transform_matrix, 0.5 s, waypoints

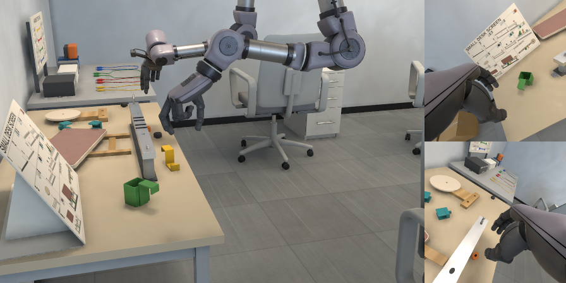R 406 -391 927, 13 0 -99, 0 -100 0, 42, tips 15 18 124, 23 75 126, 5 76 126, -11 40 66, -27 38 59. L 381 330 992, -1 0 -100, -100 0 1, 52, tips 15 -13 124, 24 -80 125, 5 -81 126, -11 -40 66, -27 -37 60. Base. Camera 563 1380 1336, -22 -91 -34, -97 24 -1
right matrix: 0.991 0.000 0.134 0.406 0.000 -1.000 0.000 -0.391 0.134 0.000 -0.991 0.927; gripper: 0.042; thumb: 0.015 0.018 0.124; index: 0.023 0.075 0.126; middle: 0.005 0.076 0.126; ring: -0.011 0.040 0.066; little: -0.027 0.038 0.059
left matrix: -0.001 -1.000 -0.005 0.381 -1.000 0.001 0.002 0.330 -0.002 0.005 -1.000 0.992; gripper: 0.052; thumb: 0.015 -0.013 0.124; index: 0.024 -0.080 0.125; middle: 0.005 -0.081 0.126; ring: -0.011 -0.040 0.066; little: -0.027 -0.037 0.060
base: 0.000 0.000 0.000

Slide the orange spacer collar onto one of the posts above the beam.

right matrix: 0.990 -0.001 0.143 0.406 -0.001 -1.000 0.004 -0.388 0.143 -0.004 -0.990 0.771; gripper: 0.043; index: 0.023 0.075 0.125; little: -0.027 0.037 0.059
left gripper: 0.053; ring: -0.011 -0.040 0.065
